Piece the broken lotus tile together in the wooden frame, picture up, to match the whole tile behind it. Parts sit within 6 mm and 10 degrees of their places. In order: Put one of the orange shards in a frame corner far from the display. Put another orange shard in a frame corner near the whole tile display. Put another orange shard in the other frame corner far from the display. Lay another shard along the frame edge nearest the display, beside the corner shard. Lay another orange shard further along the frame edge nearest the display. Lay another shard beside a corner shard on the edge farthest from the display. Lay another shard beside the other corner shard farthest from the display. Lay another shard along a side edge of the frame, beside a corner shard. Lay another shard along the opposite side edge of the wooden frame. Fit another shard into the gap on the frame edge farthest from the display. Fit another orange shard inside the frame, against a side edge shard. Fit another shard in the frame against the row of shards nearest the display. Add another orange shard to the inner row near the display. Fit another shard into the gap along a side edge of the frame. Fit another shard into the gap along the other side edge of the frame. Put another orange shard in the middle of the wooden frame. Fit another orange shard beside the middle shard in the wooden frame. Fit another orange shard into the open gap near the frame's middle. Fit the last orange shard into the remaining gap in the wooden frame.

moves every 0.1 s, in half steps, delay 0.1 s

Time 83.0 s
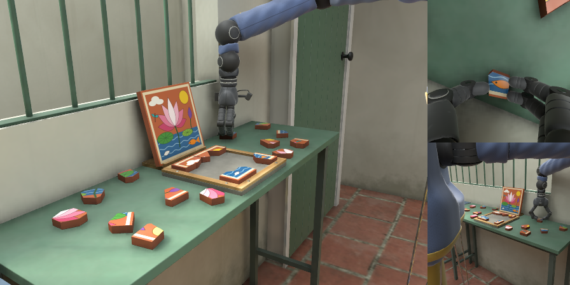C517 R510596590499600500480500402033t500472658i515527660m485526660e602469631

R506472487501488498500
R510462474501474498500
R512456453500456500500
R515458437500442500500
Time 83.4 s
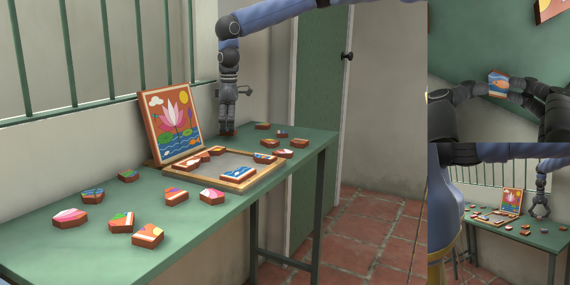C517 R511591588500600500490500401033t500472658i515527660m485526660e602468631

R518468420501426498500e475488491
R521478409501412498500e464486486
R523488405501408498500e461490485
R525494404500408500500e460494482
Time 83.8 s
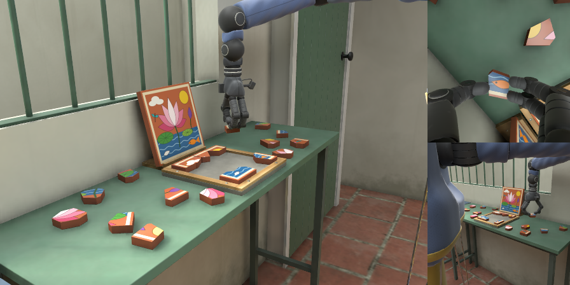C517 R514585572500600500540500408033t500472659i515527660m485526660e598466630

R525498406500408500500e456492480
R523496405500408500500e453492479
R523496405500408500500e448490475
R524496403500408500500e443488470
